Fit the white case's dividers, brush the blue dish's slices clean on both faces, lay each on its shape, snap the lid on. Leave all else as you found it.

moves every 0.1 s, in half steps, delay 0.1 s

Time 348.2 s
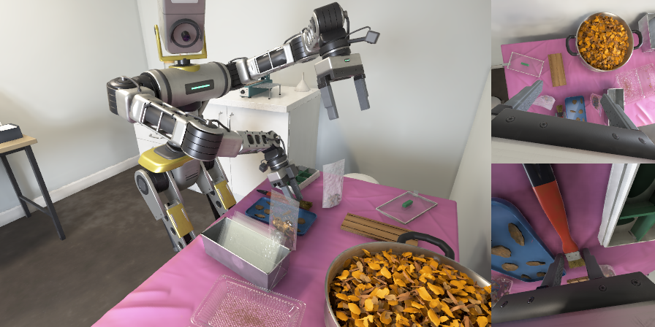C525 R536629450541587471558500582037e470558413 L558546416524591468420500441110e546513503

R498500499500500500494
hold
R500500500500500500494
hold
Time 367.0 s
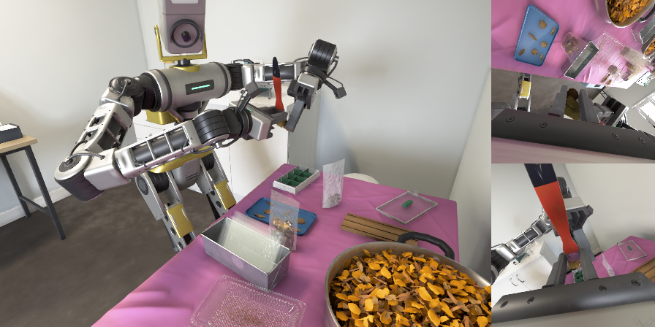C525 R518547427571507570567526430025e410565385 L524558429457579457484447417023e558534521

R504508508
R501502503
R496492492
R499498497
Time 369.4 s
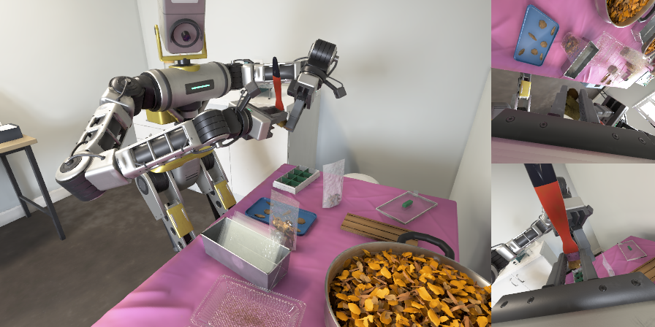C525 R518547427571507570567526430025e411566385 L524558429457580457484447417023e558534521

R504506508
R501502503e498496499
R496494492e495492497
R499498497e497496498
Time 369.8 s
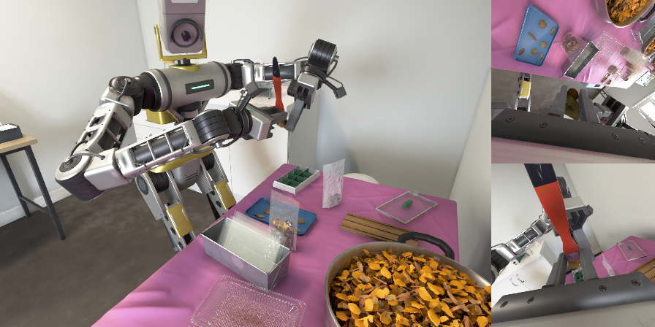C525 R518547427571507570567526430025e410565385 L524558429457579457484447417023e558534521

R504506508
R504504505
R498498496
hold
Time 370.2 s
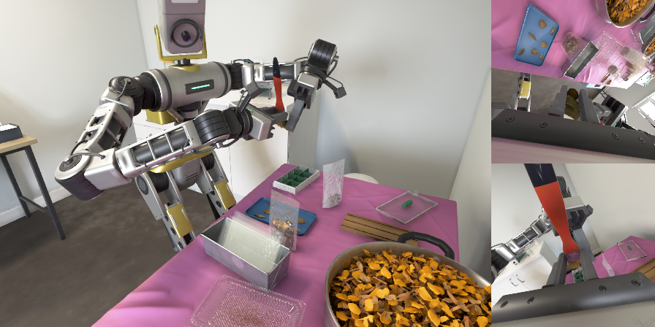C525 R518547428571507570567526430025e411565385 L524558429457579457484447417023e558534521

hold
hold
R502502504
R504504505
R498498499
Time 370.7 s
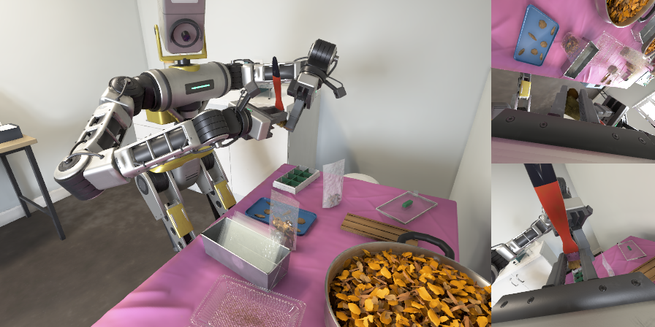C525 R518547428571507570567526430025e411565385 L524558429457580457484447417023e558534521

R494492491
R497498498
R506506506
R503502502
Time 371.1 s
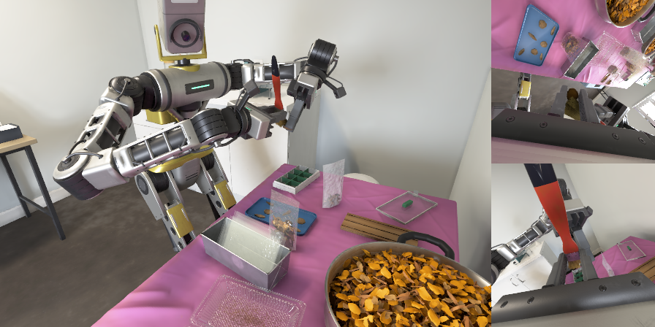C525 R518547428571507570567526430025e411565385 L524558429457580457484447417023e558534521

R496494492
R497498498
R504506508
R502502504
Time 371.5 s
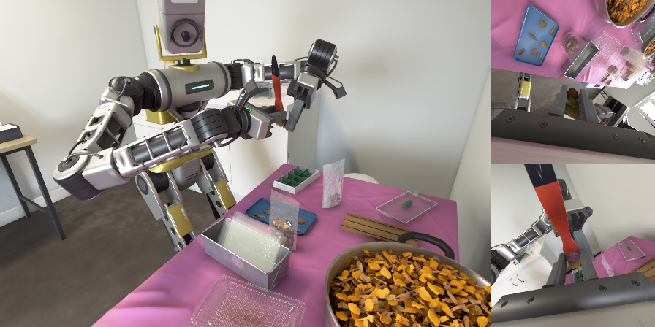C525 R518547428571507570567526430025e411566385 L524558429457580457484447417023e558534521

R496492492
R501486498
R508484510
R494470498
